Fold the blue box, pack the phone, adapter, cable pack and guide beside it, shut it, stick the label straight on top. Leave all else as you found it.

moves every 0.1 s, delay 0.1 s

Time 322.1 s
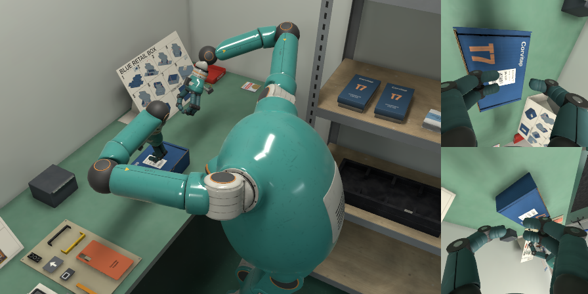C539 R460751611456579458553485417025t500479629i512520631m488520631e559689644 L430761560474593526416465541044t500531629i512470631m488469631e419711479

L480497456504503485500
L480497456504504486500
L483498464503503488500e503501452
L488499474502502491500
L493500485501501495500
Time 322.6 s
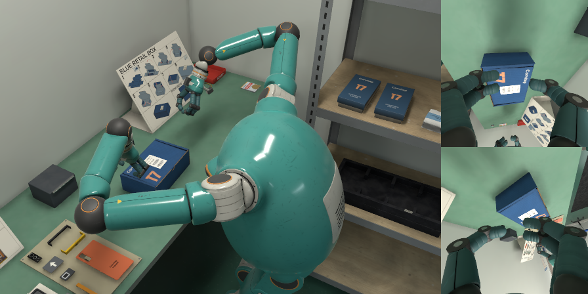C539 R460751610456579458553485417025t500479629i512520631m488520631e559689644 L421760538499594533412483544044t500531629i512470631m488469631e418714447

hold
hold
hold
hold
hold
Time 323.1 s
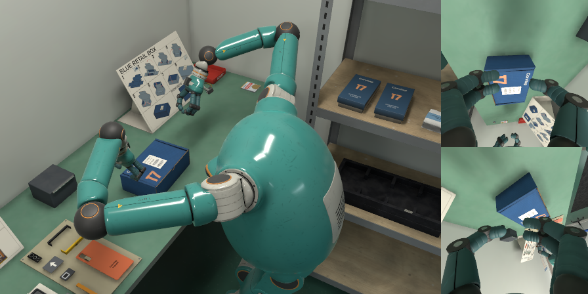C539 R460751611456579458553485417025t500479629i512520631m488520631e559689644 L420760536502594534412486545044t500531629i512470631m488469631e419714442

hold
hold
hold
hold
hold
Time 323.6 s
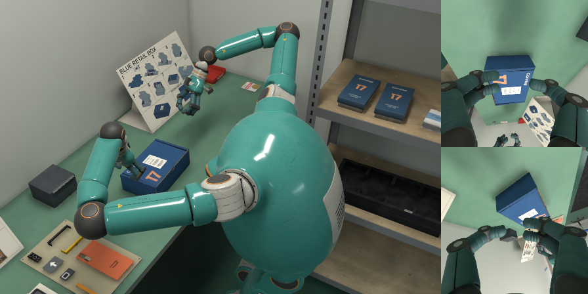C539 R460751611456579458553485417025t500479629i512520631m488520631e559689644 L420760536502594534412486545044t500531629i512470631m488469631e418714442

done
